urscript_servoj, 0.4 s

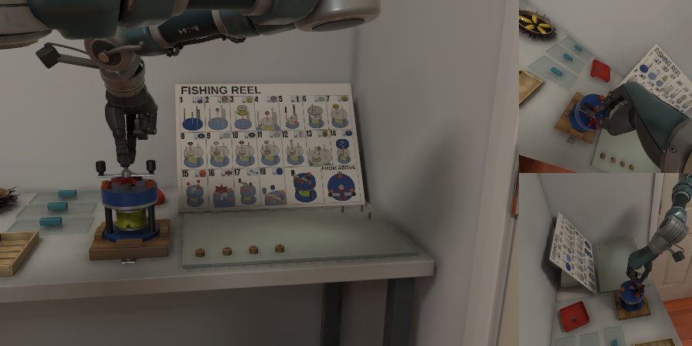R joints 99 70 -110 129 -130 64 -108, 478 -211 170, 0 1 -100, 100 -3 0, 9, tips 14 34 124, 23 58 126, 7 58 126, -10 42 59, -22 41 53. Torso joints 772. Base. Camera -369 -321 361, 96 -14 -26, -14 -99 1
servoj([1.7365, 1.2265, -1.9214, 2.2558, -2.2714, 1.1146, -1.8803])
rq_move(231)
set_thumb([0.014, 0.034, 0.124])
set_index([0.023, 0.058, 0.126])
set_middle([0.007, 0.058, 0.126])
set_ring([-0.010, 0.042, 0.059])
set_little([-0.022, 0.041, 0.053])
set_torso([0.772])
set_base([0.000, 0.000, 0.0000])

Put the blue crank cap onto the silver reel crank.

servoj([1.7319, 1.2297, -1.9230, 2.2580, -2.2780, 1.1120, -1.8791])
rq_move(255)
set_thumb([0.015, 0.041, 0.122])
set_index([0.023, 0.054, 0.124])
set_middle([0.006, 0.054, 0.124])
set_ring([-0.010, 0.042, 0.058])
set_little([-0.022, 0.041, 0.052])
set_base([0.000, 0.000, 0.0002])
